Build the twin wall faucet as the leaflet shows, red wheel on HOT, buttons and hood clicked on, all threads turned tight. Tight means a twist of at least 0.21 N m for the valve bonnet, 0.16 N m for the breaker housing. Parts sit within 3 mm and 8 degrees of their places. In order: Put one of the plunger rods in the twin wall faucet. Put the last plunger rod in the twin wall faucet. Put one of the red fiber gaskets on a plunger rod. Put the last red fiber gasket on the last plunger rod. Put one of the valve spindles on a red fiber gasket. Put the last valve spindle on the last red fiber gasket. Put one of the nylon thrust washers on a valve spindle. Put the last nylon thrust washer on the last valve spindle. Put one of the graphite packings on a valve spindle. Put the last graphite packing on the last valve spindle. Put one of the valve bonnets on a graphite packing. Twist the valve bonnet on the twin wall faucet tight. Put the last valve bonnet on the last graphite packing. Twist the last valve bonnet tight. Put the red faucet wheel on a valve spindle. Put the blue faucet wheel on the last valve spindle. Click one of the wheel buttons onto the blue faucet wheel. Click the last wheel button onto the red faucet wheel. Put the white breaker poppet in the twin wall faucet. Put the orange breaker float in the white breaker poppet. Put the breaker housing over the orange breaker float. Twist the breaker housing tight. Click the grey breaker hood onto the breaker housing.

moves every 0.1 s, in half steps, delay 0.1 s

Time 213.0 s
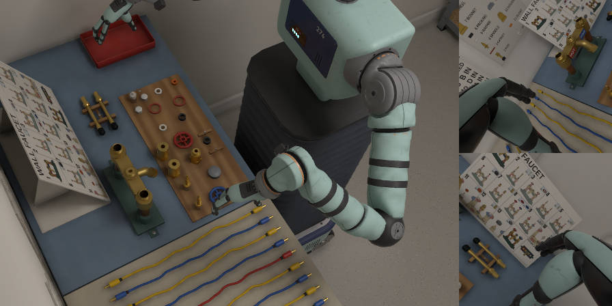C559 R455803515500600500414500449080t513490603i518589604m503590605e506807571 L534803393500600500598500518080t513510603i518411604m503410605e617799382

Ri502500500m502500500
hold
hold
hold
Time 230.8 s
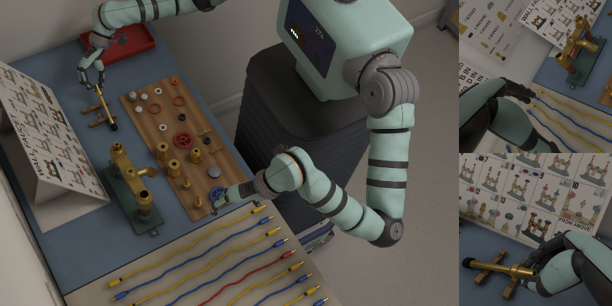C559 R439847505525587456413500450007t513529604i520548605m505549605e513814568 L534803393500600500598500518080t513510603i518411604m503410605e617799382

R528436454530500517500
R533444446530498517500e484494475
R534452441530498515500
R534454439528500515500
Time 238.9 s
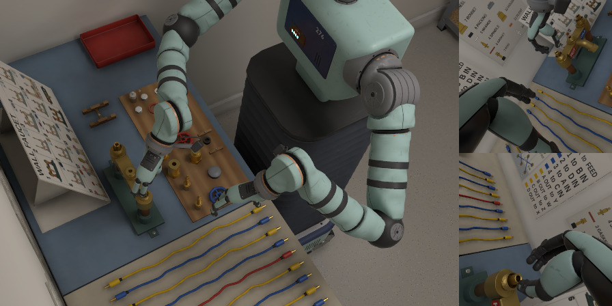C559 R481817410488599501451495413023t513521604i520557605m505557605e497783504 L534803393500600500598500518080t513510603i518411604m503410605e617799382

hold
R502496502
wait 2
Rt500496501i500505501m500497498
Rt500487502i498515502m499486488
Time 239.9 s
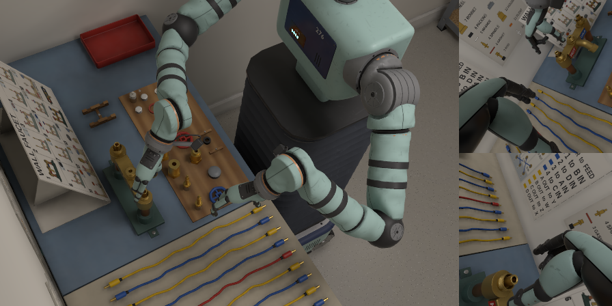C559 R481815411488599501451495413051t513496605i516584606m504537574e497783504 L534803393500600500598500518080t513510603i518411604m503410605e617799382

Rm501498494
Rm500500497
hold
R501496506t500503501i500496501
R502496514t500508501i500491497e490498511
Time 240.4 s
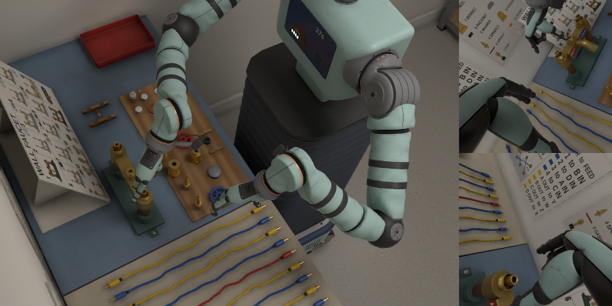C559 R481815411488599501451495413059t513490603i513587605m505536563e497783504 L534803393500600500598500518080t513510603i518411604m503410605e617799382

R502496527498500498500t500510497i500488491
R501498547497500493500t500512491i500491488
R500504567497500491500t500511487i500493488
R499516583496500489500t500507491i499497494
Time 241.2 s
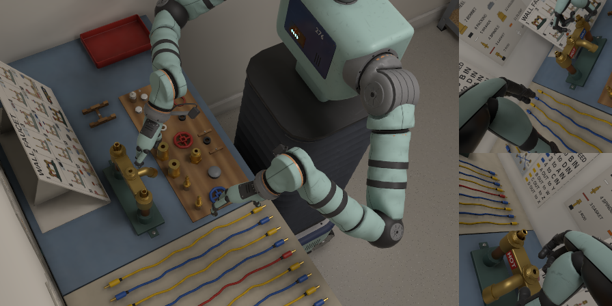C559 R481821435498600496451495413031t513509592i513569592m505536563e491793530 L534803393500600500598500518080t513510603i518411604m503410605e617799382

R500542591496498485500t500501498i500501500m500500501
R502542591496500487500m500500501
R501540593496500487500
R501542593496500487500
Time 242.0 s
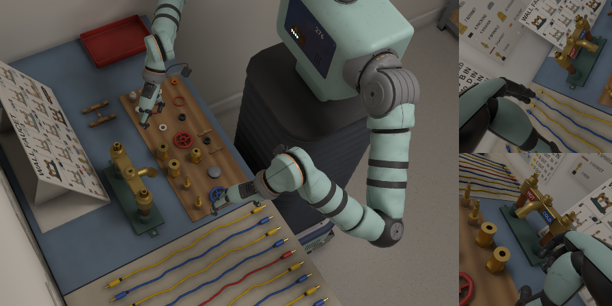C559 R482840475517598488450498413029t513510591i513568592m505537562e499799573 L534803393500600500598500518080t513510603i518411604m503410605e617799382

R501544583494498487500
R501544569496500487500
R502542553497500491500
R501532533497500495500
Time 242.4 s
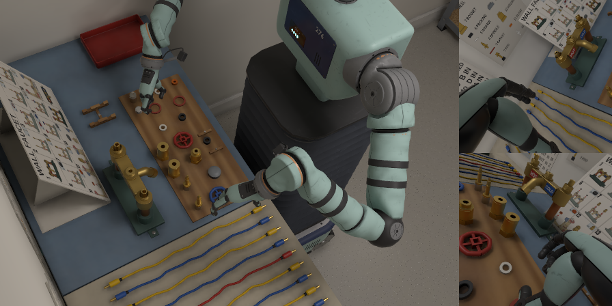C559 R482850493527595484451499413029t513510591i513568592m505537562e506796588 L534803393500600500598500518080t513510603i518411604m503410605e617799382

R501520516499500496500
R501508506
hold
hold
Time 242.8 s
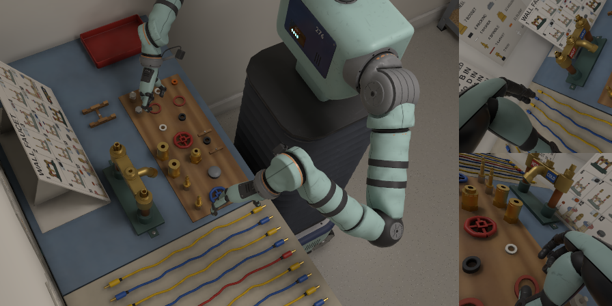C559 R482855498530594483451500413029t513510591i513568592m505537562e508796590 L534803393500600500598500518080t513510603i518411604m503410605e617799382

hold
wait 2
R502498498
hold
R502498498
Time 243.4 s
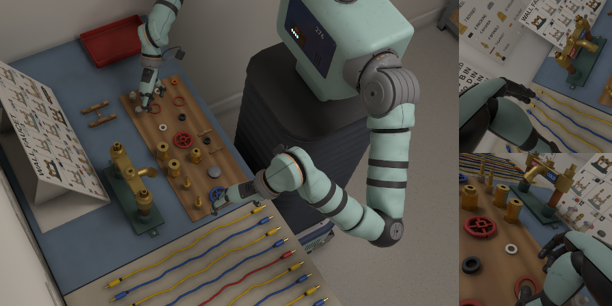C559 R482855497530594483451500413029t513510591i513568592m505537562e508796590 L534803393500600500598500518080t513510603i518411604m503410605e617799382

hold
hold
R499508506
R496520510
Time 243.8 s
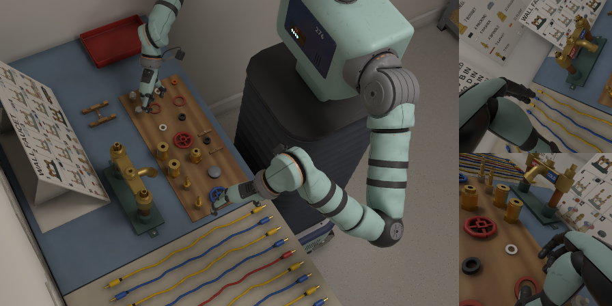C559 R482856497530594483451500413029t513510591i513568592m505537562e508796590 L534803393500600500598500518080t513510603i518411604m503410605e617799382

R499532508
R499538506
R499530504
R502520502
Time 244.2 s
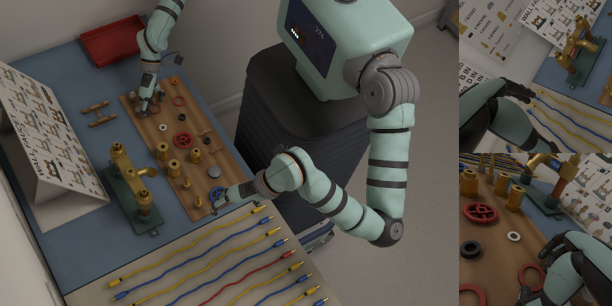C559 R481863499530594483451500413029t513510591i513568592m505537562e509799589 L534803393500600500598500518080t513510603i518411604m503410605e617799382

hold
Rt499503500i500497500
Rt500505500i501495500
R502504500
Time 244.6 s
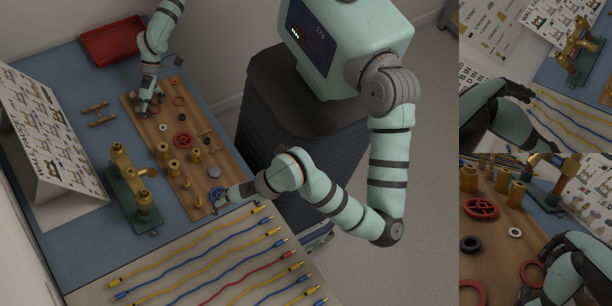C559 R481865499530594483451500413028t514511591i513567591m505537562e509800588 L534803393500600500598500518080t513510603i518411604m503410605e617799382

Rt500505500i501495500
Ri500496500
Rt499504500
hold
Rt499503500i501495499
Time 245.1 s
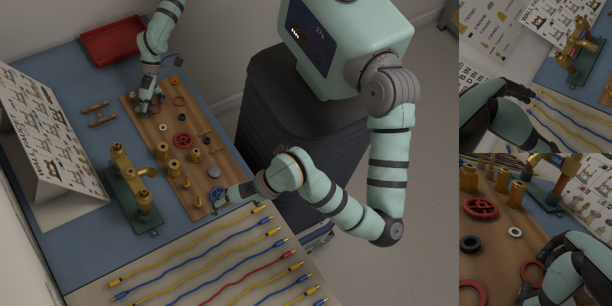C559 R481865499530594483451500413022t515515590i514562591m505537562e509800588 L534803393500600500598500518080t513510603i518411604m503410605e617799382

Rt500513497i502486495m500500498
Rt501522493i504479489m500500497
Ri504480490
R502498500t501521494i504480491m500500497
R502494500t500518495i500482492
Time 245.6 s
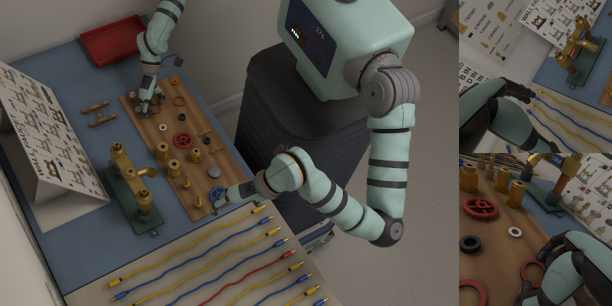C559 R481865499530594483451500413020t515515590i517561591m505537560e509800588 L534803393500600500598500518080t513510603i518411604m503410605e617799382

R502490500t501515496i494486494m500500497
R502486502t503512496i495489495
R502486502t503508497i498493497m500500497
R502488500t501503498i499497499
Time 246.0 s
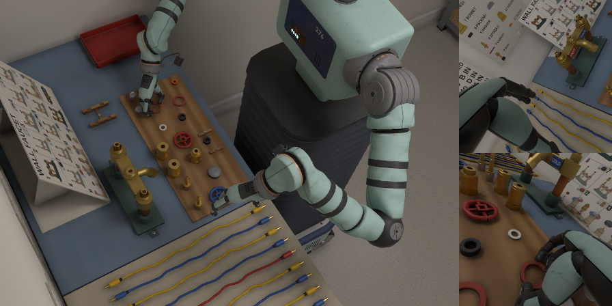C559 R481863499530594483451500413020t514515592i515560592m505537557e509799589 L534803393500600500598500518080t513510603i518411604m503410605e617799382

Rt500501498i500498499m500500498
Rt499501499m500501500
Rm500500501
Rm500500502
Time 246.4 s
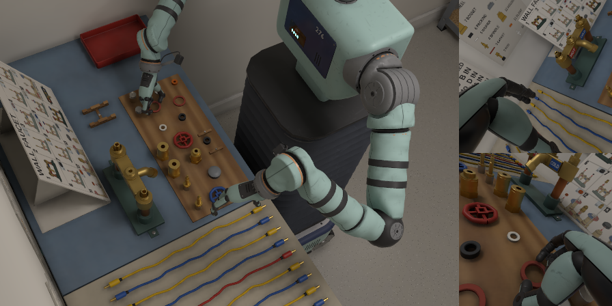C559 R481862499530594483451500413020t515516590i514561592m505537555e509799589 L534803393500600500598500518080t513510603i518411604m503410605e617799382

Ri500497499
R502500500
R502506500
R502508500
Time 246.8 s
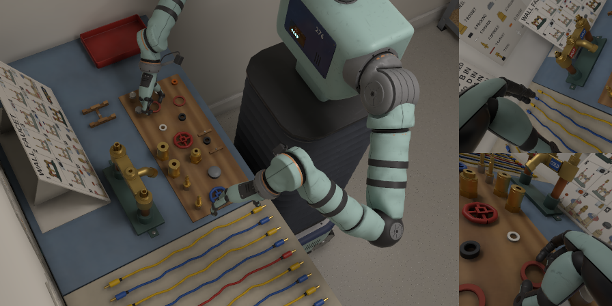C559 R481863499530594483451500413020t515516591i514561592m505537556e509799589 L534803393500600500598500518080t513510603i518411604m503410605e617799382

R502506502
R502502502i500499500
Rt500499500i500501500
Rt500498500i500502500
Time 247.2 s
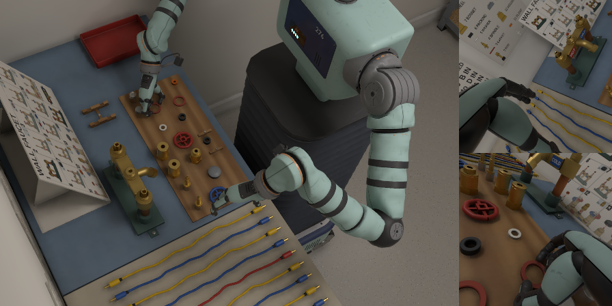C559 R481864499530594483451500413020t515516591i514561591m505537556e509799588 L534803393500600500598500518080t513510603i518411604m503410605e617799382

Rt500497500i500503500
Rt500497500i500503500
R502498500t498495500i499506500m500500503
Rt498497500m500500504
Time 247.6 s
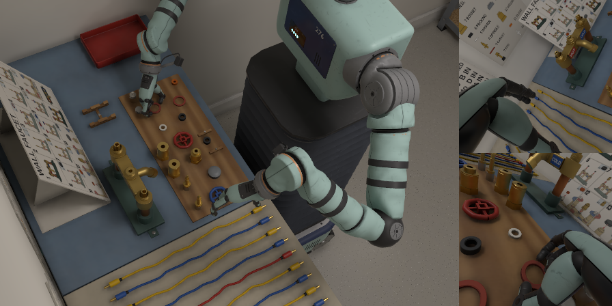C559 R481864499530594483451500413024t515513591i514564592m505537556e509800588 L534803393500600500598500518080t513510603i518411604m503410605e617799382

Rm500500504
Ri500501500m500500503
R502496500m500500502
R502490500
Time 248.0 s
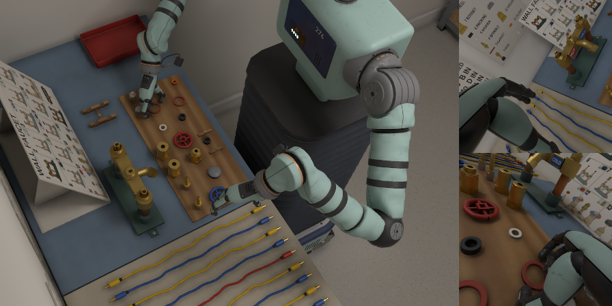C559 R481864499530594483451500413030t513510591i513569592m505537561e509800588 L534803393500600500598500518080t513510603i518411604m503410605e617799382

R500480502
R502468502
R502460500
R502464500
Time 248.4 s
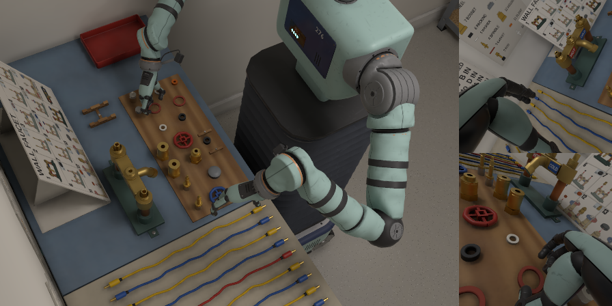C559 R481860499530594483451500413030t513510591i513569592m505537562e509798590 L534803393500600500598500518080t513510603i518411604m503410605e617799382

R502476498
R502486500
hold
hold
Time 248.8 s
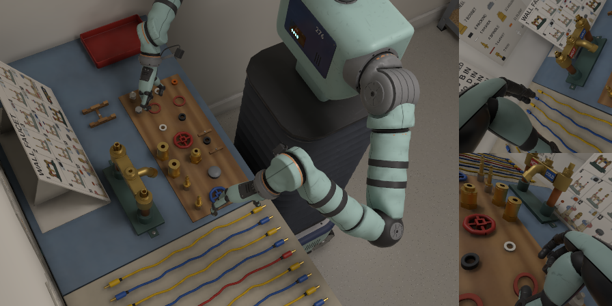C559 R481855499530594483451500413030t513510591i513569592m505537562e507795591 L534803393500600500598500518080t513510603i518411604m503410605e617799382

hold
R500510500
R498522502e509520491
R498532502e512524490
R500538500e510522487
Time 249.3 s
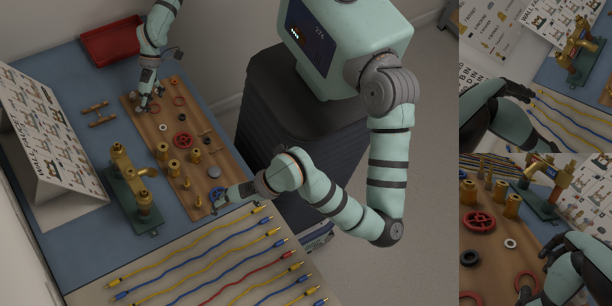C559 R480858499530594483451500413030t513510591i513569592m505537562e508797590 L534803393500600500598500518080t513510603i518411604m503410605e617799382

R502532500e508516489
R502520500
R502508502
Rt499502500i500497500
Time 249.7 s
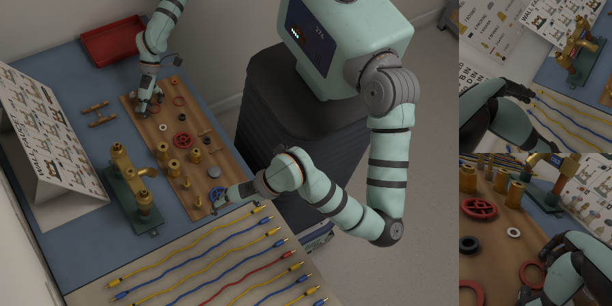C559 R480865499530594483451500413030t514510591i513569591m505537562e510800588 L534803393500600500598500518080t513510603i518411604m503410605e617799382

R502506500500502500500t499505500i500495500
hold
Rt499505500i500495500
Rt499505500i500496500
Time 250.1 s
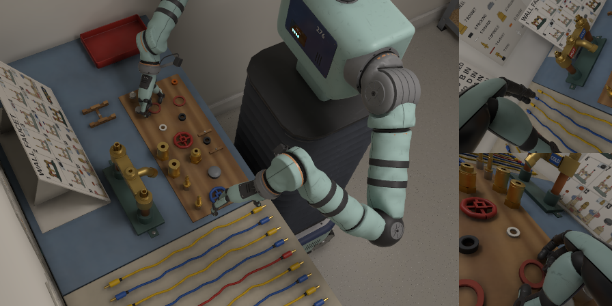C559 R480865499530594483450500413027t514512591i513565591m505537562e510800588 L534803393500600500598500518080t513510603i518411604m503410605e617799382

hold
R502504500
Rt499504500
Rt499508499i501491498m500500499
Rt500517496i503483493m500500497
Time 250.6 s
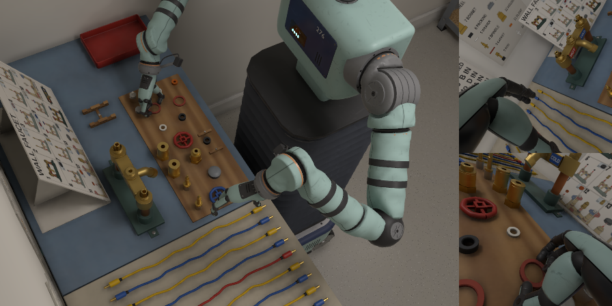C559 R480865499530594483450500413022t515515590i514562591m505537562e510800588 L534803393500600500598500518080t513510603i518411604m503410605e617799382

Rt502524492i505477488
R504500501t501522493i504479490m500500497
R504496501t501521493m500500497
R502490500t501519494i504481492
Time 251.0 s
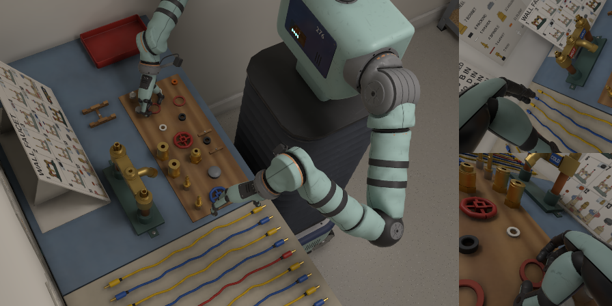C559 R480865499530594483450500413021t515516591i514561591m505537558e510800588 L534803393500600500598500518080t513510603i518411604m503410605e617799382

R502486500t501516495i502484493m500500497
R504486501t500512496i500488495
R504488503t500507497i498492497m500500498
Rt500503499i499497499m500500498
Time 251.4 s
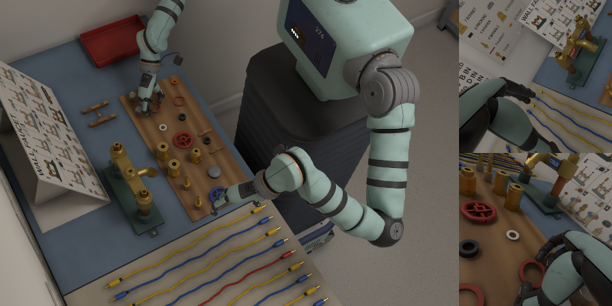C559 R480863499530594483450500413021t514515591i515560591m505537555e510799588 L534803393500600500598500518080t513510603i518411604m503410605e617799382

R500496500t500502499
Ri500497499
Rm500500501
R502496500t499501499i500498499m500500502
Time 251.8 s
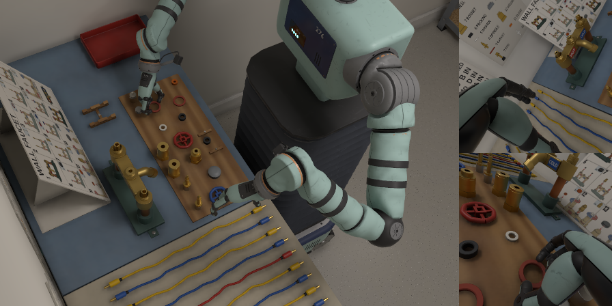C559 R480862499530594483450500413021t515516591i514561592m505537554e509799589 L534803393500600500598500518080t513510603i518411604m503410605e617799382

R501486496m500500503
R498476489
R492460472t500501499i500497499
R487444455498500498500t500502499
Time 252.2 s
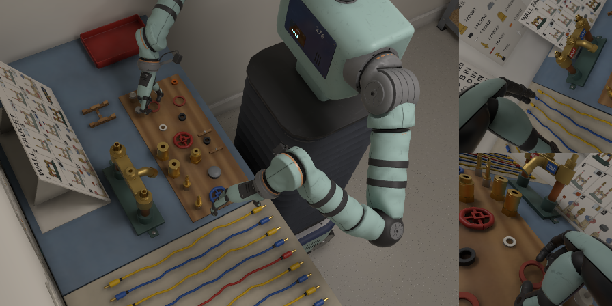C559 R480859497530594483450500413021t514516591i514561591m505537556e508798588 L534803393500600500598500518080t513510603i518411604m503410605e617799382

R481434440499498496500i500496499m500500499
R477430429
R476428423499500496500
R476430423499500496500
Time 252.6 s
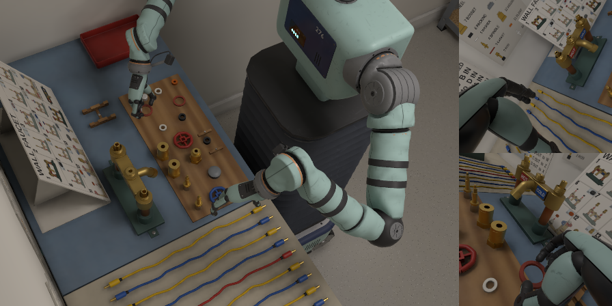C559 R475845483532593483451501413020t514516591i514561591m505537556e500796580 L534803393500600500598500518080t513510603i518411604m503410605e617799382

R474430423
R476430423498500498500
R476430423499500496500
R474432423
